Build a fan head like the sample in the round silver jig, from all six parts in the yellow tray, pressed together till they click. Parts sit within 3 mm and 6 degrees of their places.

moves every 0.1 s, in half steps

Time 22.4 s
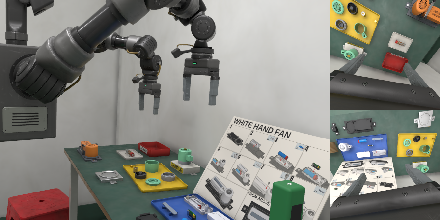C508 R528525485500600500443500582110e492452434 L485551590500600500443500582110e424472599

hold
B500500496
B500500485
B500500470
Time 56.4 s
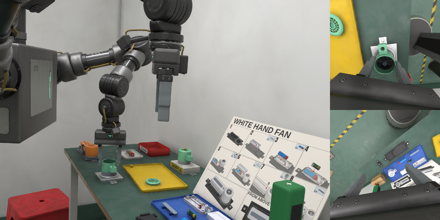C508 R501526406500600500493500600110e444452380 L455593525500600500401500487054e474485569

L500512500
L500516500
L500522500
L500526500
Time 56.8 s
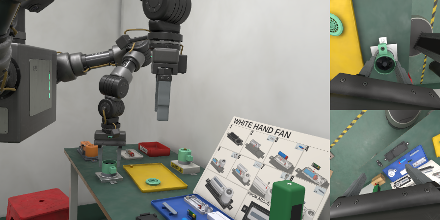C508 R500525406500600500493500600110e444451380 L455594525500600500401500487054e474486569

L500526500
hold
hold
hold
L500512500
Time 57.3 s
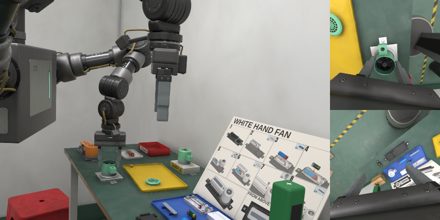C508 R500525405500600500493500600110e444452380 L455595525500600500401500487054e474487569

L500502500
L500500500
L500500500500500500511
hold
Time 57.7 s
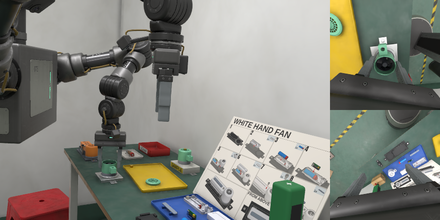C508 R501526406500600500493500600110e444452380 L455595525500600500401500487063e474487569

hold
hold
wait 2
L500478500
L502458500e487456508
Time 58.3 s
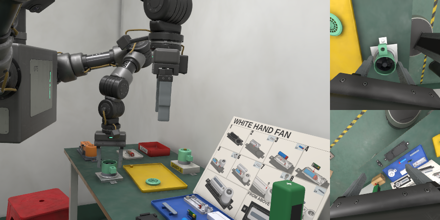C508 R501525406500600500493500600110e444452380 L455594525500600500401500487065e474486569

L520450497e482448513
L541460491e486464513
L571476486e492482512
L592488480e499494504
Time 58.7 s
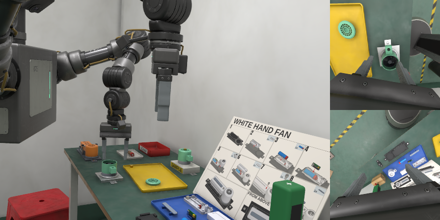C508 R500525406500600500493500600110e444452380 L462586523500600500401500487065e471478571

L604496478e503504495
L606500477e505510485
L604506478e508516476
L600514478e511524470
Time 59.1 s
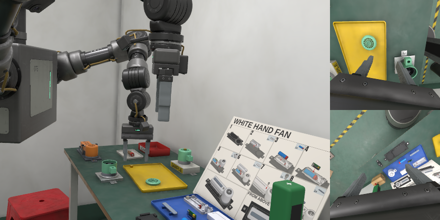C508 R501526406500600500493500600110e444452380 L482586519499600500401499487065e472480569

L586530481e513532467
L569544486
L541548491
L521540494
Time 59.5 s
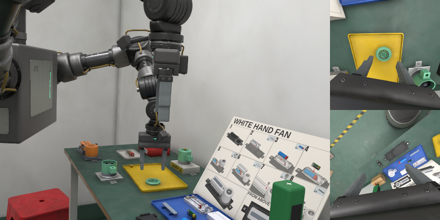C508 R501526405500600500493500600110e444452380 L496592516499600500401499487065e475487563

L504524499
hold
hold
hold
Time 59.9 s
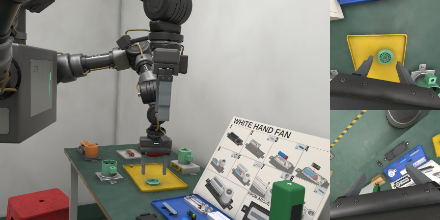C508 R501525406500600500493500600110e444452380 L496595516500600500401500487065e475489562

L500500500
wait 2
L498512500
L498524498
L498534498
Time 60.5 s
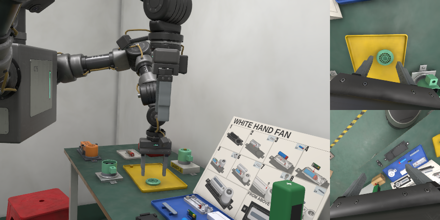C508 R500525406500600500493500600110e444452380 L496598516500600500401500487065e476491562

L500532498
L500526500
L500518500
hold
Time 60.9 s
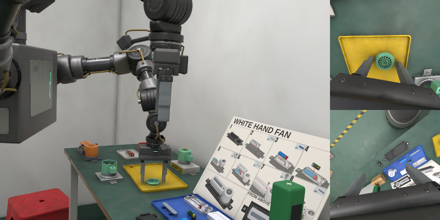C508 R501526406500600500493500600110e444452380 L496603516500600500401500487065e476495561

hold
hold
L500500500500500500478
hold
hold
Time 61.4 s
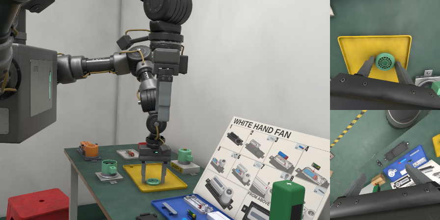C508 R501526406500600500493500600110e444452380 L496603516500600500401500487059e476495561

hold
hold
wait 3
L500486500
L498470500
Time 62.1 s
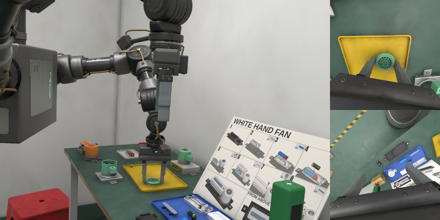C508 R501526406500600500493500600110e444452380 L496602516500600500401500487053e476495561

L496446501
L489430504
L467420508
L442424514
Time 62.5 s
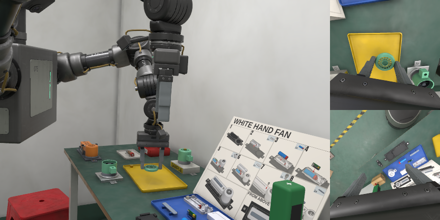C508 R501526405500600500493500600110e444452380 L492589517500600500401500487053e474486564

L414448519
L399476524e486466535
L389494526e490480526
L389500528e493484519
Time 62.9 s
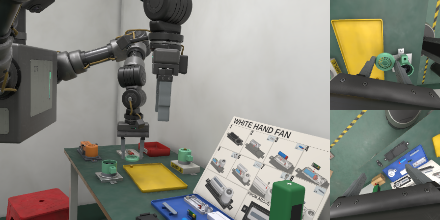C508 R501525406500600500493500600110e444452380 L473584521501600500401501487053e471478571

L397502524e496492511
L404506521e500500502
L427510515e503506495
L451512511e505508493
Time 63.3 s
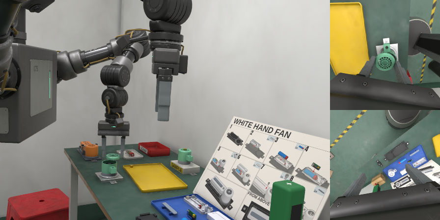C508 R500525406500600500493500600110e444451380 L457585525500600500401500487053e471478571

L475510506e503506495
hold
hold
hold
L500506500
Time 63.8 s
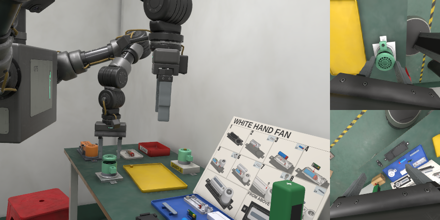C508 R501525406500600500493500600110e444452380 L455586525500600500401500487053e471478571

L500512500
L500516500
L502514500
L500512500
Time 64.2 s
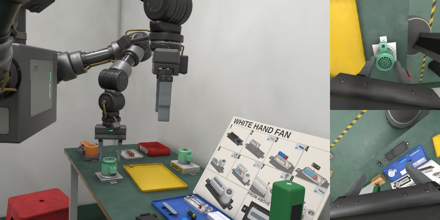C508 R501526406500600500493500600110e444452380 L455589525500600500401500487053e472481570

L500508500
L498510500
L500514500
L500520500
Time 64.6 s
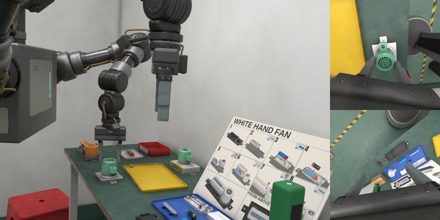C508 R500525405500600500493500600110e444451380 L455589525500600500401500487053e473482570

L500526500
hold
L500524500
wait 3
L500512500
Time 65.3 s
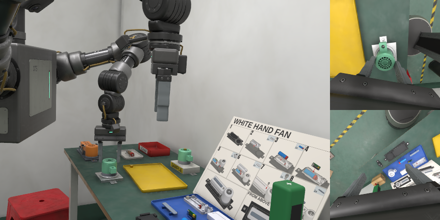C508 R500525405500600500493500600110e444452380 L455590525500600501401500487053e473482570

L500502500
L500500500
L500500500498500500511
hold
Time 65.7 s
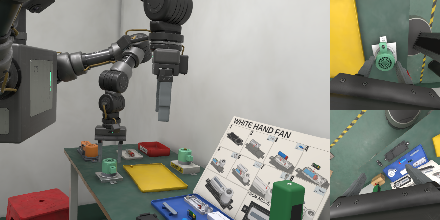C508 R501526405500600500493500600110e444452380 L455590525500600500401500487064e473482570

hold
hold
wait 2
L498490500
L501480504e490474502
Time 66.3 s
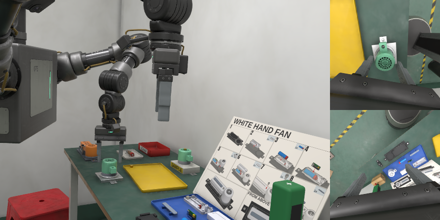C508 R501525405500600500493500600110e444452380 L455589525500600500401500487064e473482571

L512470520500496500500e484466527
L528468544500490500500
L543478574500484500500
L555492594500480500460
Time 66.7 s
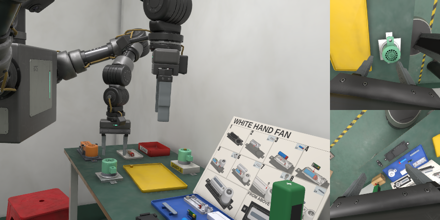C508 R500526405500600500493500600110e444452380 L459584532500600500402500481064e469477581

L559506603500478500460
L558514599500478500460
L550534587502480500473e481546587
L540552568502482500500e491564565
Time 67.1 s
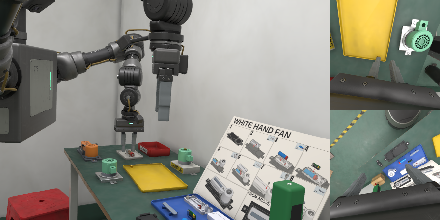C508 R501525406500600500493500600110e444452380 L470586551500600499405500468022e464481601

L523558541502488500500
L512550520500492500500
L503528504
L500512500
